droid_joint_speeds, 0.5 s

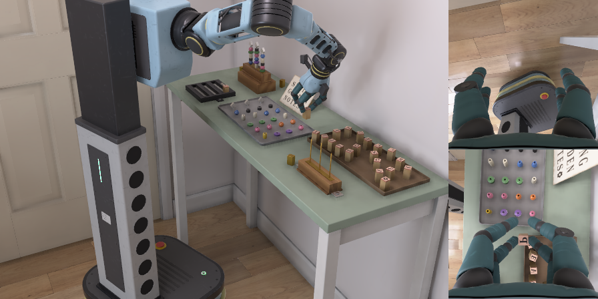R joints 26 118 -52 119 136 -51 6, 333 -390 940, 14 44 -89, 95 -32 -1, 14, tips 19 -15 131, 19 15 131, -19 16 131, -19 -15 131. L joints 16 48 -103 63 -155 14 45, 145 377 465, 0 0 -100, 87 -49 0, 112, tips 19 66 131, 19 -66 131, -19 -66 131, -19 66 131. Torso joints 695. Base. Camera -977 -1303 1626, 64 61 -47, 69 -73 -1

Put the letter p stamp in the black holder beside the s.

[-0.74, -0.59, 1.13, 0.33, -0.92, -0.03, 1.35, 0.88, 0.000, 0.000, 0.000, 0.000, 0.000, 0.000, 0.000, -0.003, 0.000, 0.000, 0.000, 0.000, 0.00, 0.00, 0.00, 0.00, 0.00, 0.00, 0.00, 0.00, 0.000, 0.000, 0.000, 0.000, 0.000, 0.000, 0.000, 0.000, 0.000, 0.000, 0.000, 0.000, 0.000, 0.000, 0.000, 0.000]
